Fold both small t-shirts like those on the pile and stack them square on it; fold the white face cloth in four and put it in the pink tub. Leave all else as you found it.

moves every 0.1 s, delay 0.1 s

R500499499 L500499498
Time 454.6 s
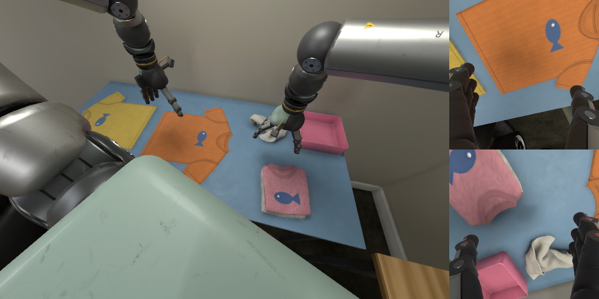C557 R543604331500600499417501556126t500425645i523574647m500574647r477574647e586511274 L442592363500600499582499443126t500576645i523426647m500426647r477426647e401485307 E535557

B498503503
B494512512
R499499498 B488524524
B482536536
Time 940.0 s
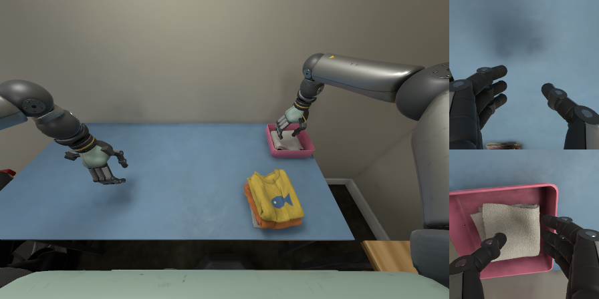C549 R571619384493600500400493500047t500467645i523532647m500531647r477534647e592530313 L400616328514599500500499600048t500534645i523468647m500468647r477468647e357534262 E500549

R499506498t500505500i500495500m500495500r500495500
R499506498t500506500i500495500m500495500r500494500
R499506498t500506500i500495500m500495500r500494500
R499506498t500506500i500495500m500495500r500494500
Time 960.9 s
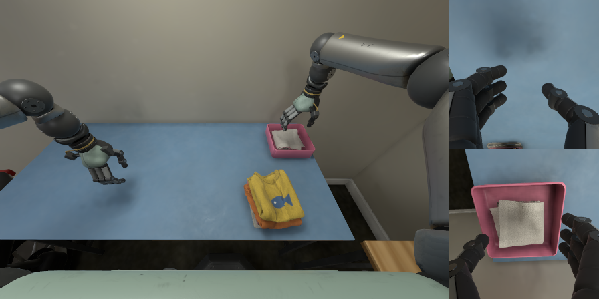C549 R578606384500600500400500496100t500440645i523558647m500558647r477558647e591522311 L400616327514599500502500600049t500534645i523467647m500467647r477467647e357533263 E500549

R496496486t500498500i500502500m500502500r500502500e508494493 L502495497500502500500t500504500i500496500m500496500r500496500
R494496484t500498500e509494493 L502495498500503501500t500501500i500499500m500499500r500499500
R493495483t500498500i500502500m500502500r500502500e509492492 L502494498500503501500t500505500i500496500m500495500r500496500
R492495482e508490491 L503494497500503500500t500502500i500499500m500499500r500499500
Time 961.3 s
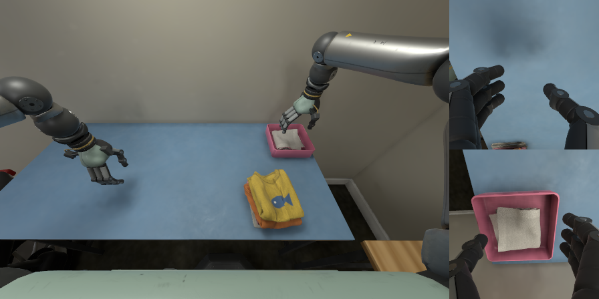C549 R576604378500600500400500496104t500438645i523560647m500560647r477560647e596519307 L401614327513599500506499600055t500537645i523464647m500464647r477464647e357533263 E500549

R492494480t500498500i500502500m500502500r500502500e508491491 L503494496501502500500t500505500i500496500m500496500r500496500
R491494479i500502499e509494491 L502494496501502501500t500501500i500499500m500499500r500499500
R491494478i500502499m500502499r500502499e510496491 L502494497500502501500t500504500i500496500m500496500r500496500
R491493478t500498500e509495491 L503493497500503501500t500501500i500499500m500498500r500499500
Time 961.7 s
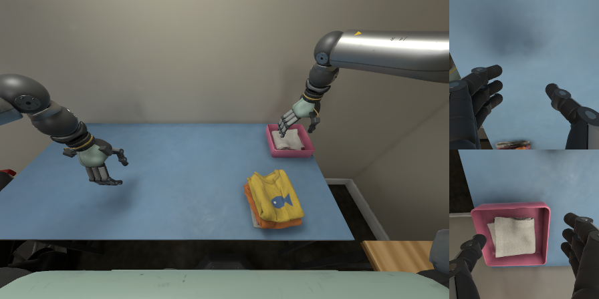C549 R572602370501600500400501496108t500436645i523562647m500562647r477562647e601515303 L401612326512599500509498600061t500540645i523462647m500462647r477461647e357532262 E500549

R490493477i500502500m500502500r500502500e507492490 L504493497t500505500i500495500m500495500r500495500
R489493476i500501500e505489489 L503493496500502500500t500502500i500499500m500499500r500499500
R489493474500499501500t500499500i500502500m500502500r500502500e506490489 L502492496500503500500t500505500i500496500m500496500r500496500
R489492474t500499500 L503492496500503501500t500502500i500499500m500499500r500499500
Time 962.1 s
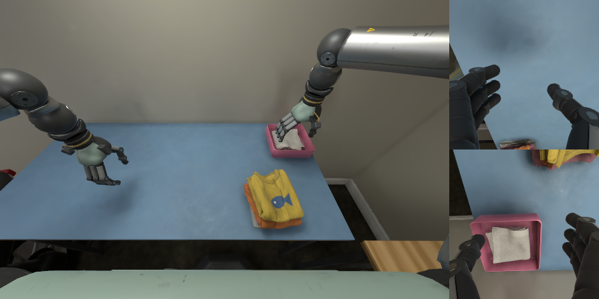C549 R567599360500600501400501496112t500434645i523564647m500564647r477564647e605511297 L402609325511599500513499599067t500543645i523459647m500458647r477458647e357531262 E500549

R490493474t500498500i500502500m500502500r500502500 L504493496501502501500t500505500i500495500m500495500r500495500
R490493475m500501500r500501500 L504493496501502501500t500502500i500498500m500498500r500498500
R488493474t500498500i500502500m500502500r500502500e502491492 L503492496500503500500t500505500i500495500m500495500r500495500
R488492474i500501500e500486490 L502492496500503500500t500502500i500498500m500498500r500498500
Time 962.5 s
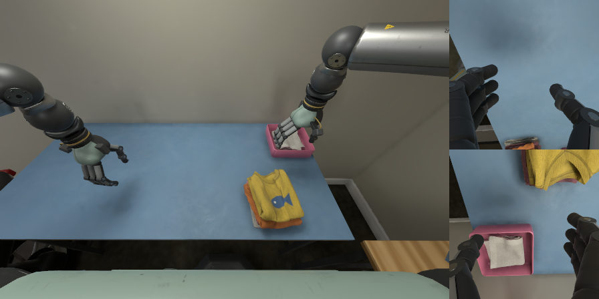C549 R562596349500600501400500495116t500432645i523566647m500566647r477566647e609509293 L404606324510599500517498599073t500546645i523455647m500455647r477455647e357530262 E500549

R489492475t500499500i500501500m500502500r500502500e501490491 L502493496500502501500t500505500i500495500m500495500r500495500
R489493475t500499500m500501500r500501500e503495493 L503493496500502501500t500502500i500498500m500499500r500498500
R489493475t500498500i500502500m500501500r500501500e503496494 L504492496500503501500t500505500i500495500m500496500r500495500
R490493475t500499500i500501500 L503493496500503500500t500502500i500499500m500499500r500499500
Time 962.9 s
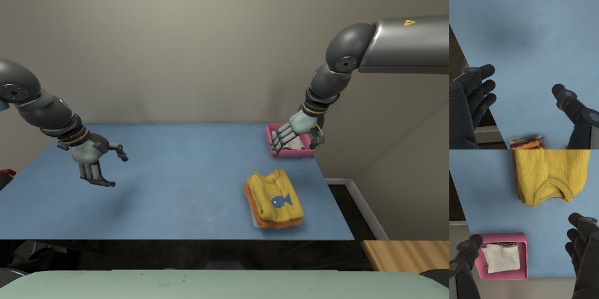C549 R557593339500600501400500495119t500431645i523567646m500568647r477568646e610504288 L405603322510600500521498598080t500550645i523452647m500452647r477452647e358527261 E500549

R490493476t500498500i500502500m500501500r500502500 L503493497500502500500t500505500i500496500m500496500r500496500
R490493477t500499500i500501500r500501500 L503493496500502501500t500501500i500499500m500499500r500499500
R490494478t500498500i500502500m500502500r500502500 L503493497501503501500t500504500i500496500m500495500r500496500
R491494479t500499500i500501500m500501500r500501500 L503494497t500501500i500499500m500499500r500499500
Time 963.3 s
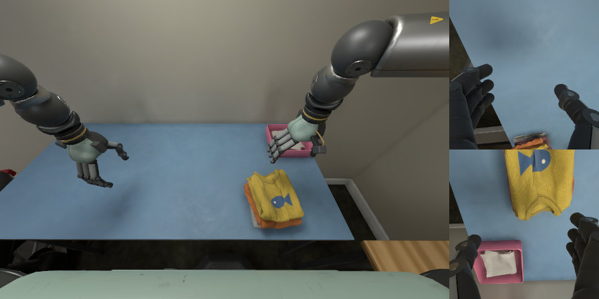C549 R553591328500600501400500495122t500429645i523570646m500569646r477570646e612503285 L406601321509600500524498597086t500553645i523449647m500449647r477449647e359524261 E500549

R492494480t500498500i500501500m500502500r500502500e499494495 L502494497500502500500t500504500i500496500m500496500r500496500
R493495481t500499500m500501500r500501500e498491493 L502494497500503501500t500502500i500499500m500499500r500499500
R493495483t500498500i500501500m500502500r500501500e498492494 L502494497500503501500t500505500i500495500m500495500r500496500
R493495484t500499500m500501500e499495496 L503495497500502500500t500502500i500499500m500499500r500499500
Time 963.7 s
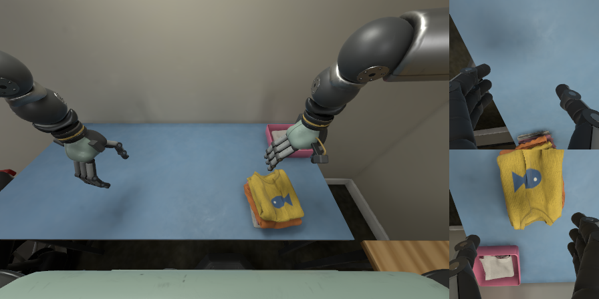C549 R549588320500600501400500495126t500427645i523571646m500571646r477572646e612500282 L406598320508600500528498596091t500555645i523446647m500446647r477446647e359522261 E500549

R494496486t500499500i500502500m500501500r500501500e499497498 L502496497501502500500t500504499i500496499m500496499r500496499
R495496487e500498498 L502496498501503501500t500501499i500499499m500499499r500498499
R496496489499499501500t500499500i500502500m500502500r500502500e500498498 L502497498500503501500t500505500i500495500m500495500r500495500
R497497491 L502497498t500507500i500493500m500493500r500493500
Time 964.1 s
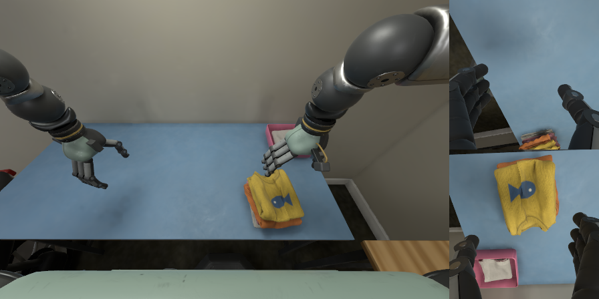C549 R546587314500600501400500495126t500426645i523573646m500573646r477573646e612498281 L407597320507600500532497595097t500558645i523443647m500443647r477443646e359521260 E500549

R499499495500500500500 L501498498500501500500t500510500i500490500m500490500r500490500
Lt500511500i500490500m500490500r500490500
Lt500509501i500490500m500490500r500490500
Li500493500m500493500r500493500
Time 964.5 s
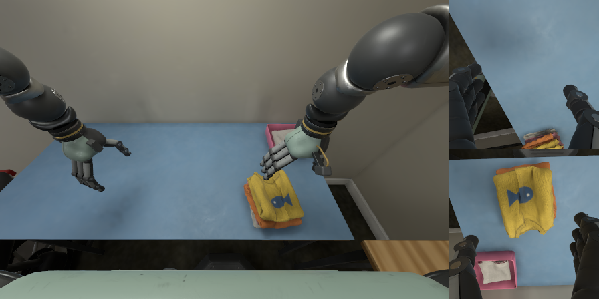C549 R545586312500600500400500495126t500425644i523574646m500575646r477574646e612498280 L407596319507600500534498594117t500567645i523433647m500433647r477433647e360520260 E500549

Lt500505500
hold
B498500500
B490500500
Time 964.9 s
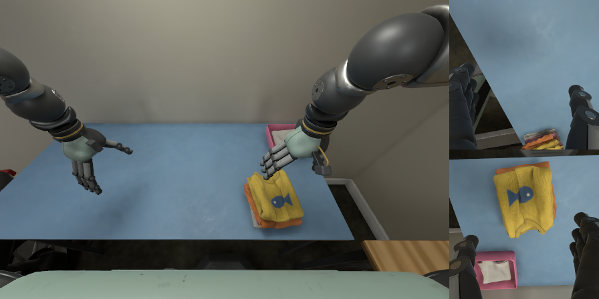C549 R545586312500600500400500495126t500425645i523574646m500575646r477574646e612498280 L407596319507600500534498594126t500575645i523426646m500426647r477426646e360520260 E500549

B477500500
B463501500
B452501500
B445501500
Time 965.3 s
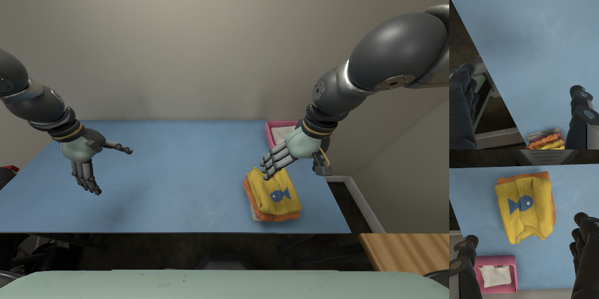C550 R545586311500600500400500495126t500425645i523574646m500575646r477574646e612497277 L407596318507600499534498594126t500576645i523426647m500426647r477426646e359520257 E500549

B440501500
B441501500
B447501500
B454501500
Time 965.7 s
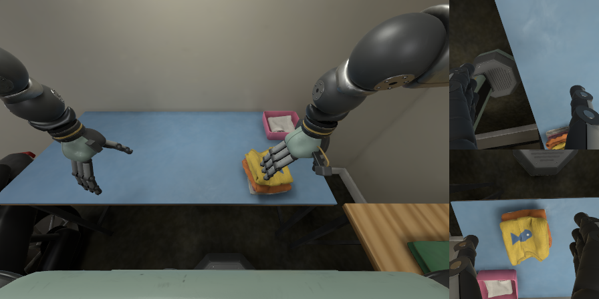C549 R545586312500600500400500495126t500425645i523574646m500575646r477574646e612498281 L407596319507600500534497594126t500576645i523426647m500426647r477426646e360520261 E500549

B463501499
B477500500
B491500500
hold
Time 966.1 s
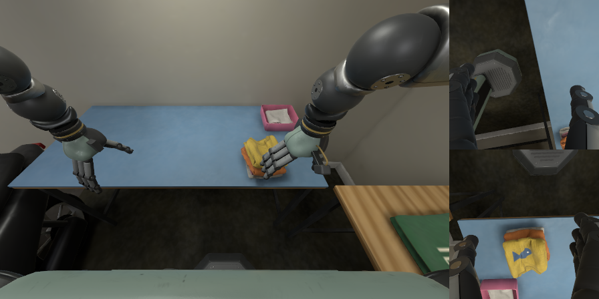C549 R545586313500600501400500495126t500425645i523574646m500575646r477574646e612498282 L407596320507600500534497594126t500576645i523426647m500426647r477426646e360520262 E500549

hold
hold
hold
hold
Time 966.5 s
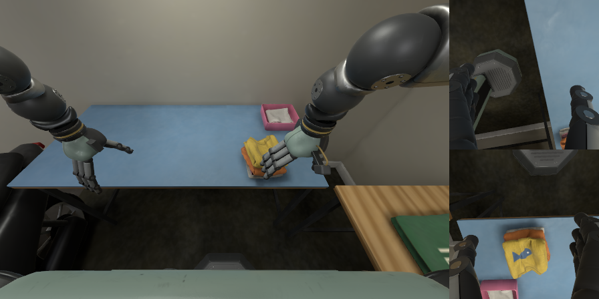C549 R545587312500600500400500495126t500425645i523574646m500575646r477574646e611498279 L407597319507600500534498594126t500576645i523426647m500426647r477426646e360520259 E500549

hold
hold
hold
hold
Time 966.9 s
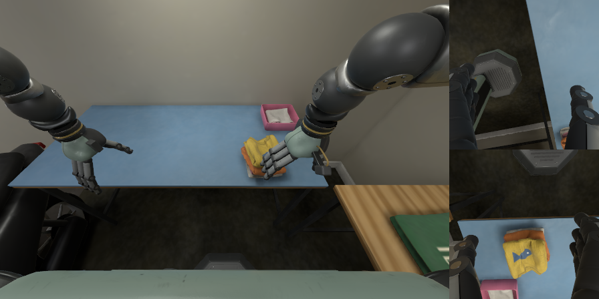C549 R545586312500600500400500495126t500425645i523574646m500575646r477574646e612498280 L407596319507600500534497594126t500576645i523426647m500426647r477426646e360520260 E500549

hold
hold
hold
hold
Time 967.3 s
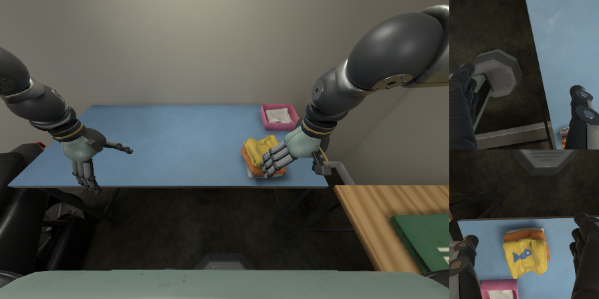C549 R545586312500600500400500495126t500425645i523574646m500575646r477574646e612498280 L407596319507600500534498594126t500576645i523426647m500426647r477426646e360520260 E500549

hold
hold
hold
hold
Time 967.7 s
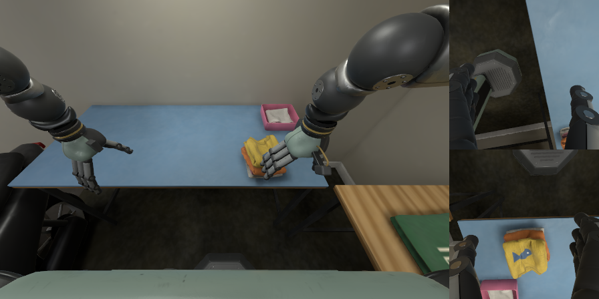C549 R545586312500600500400500495126t500425645i523574646m500575646r477574646e612498280 L407596319507600500534498594126t500576645i523426647m500426647r477426646e360520260 E500549

hold
hold
hold
hold
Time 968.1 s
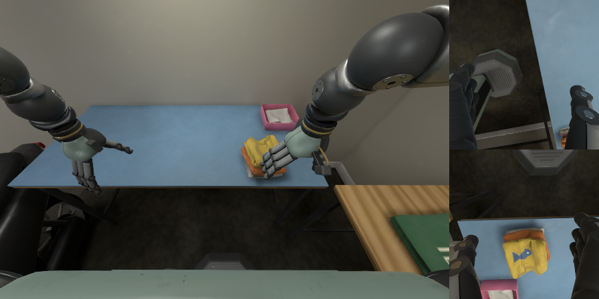C549 R545586312500600500400500495126t500425645i523574646m500575646r477574646e612498280 L407596319507600500534498594126t500576645i523426647m500426647r477426646e360520260 E500549

done
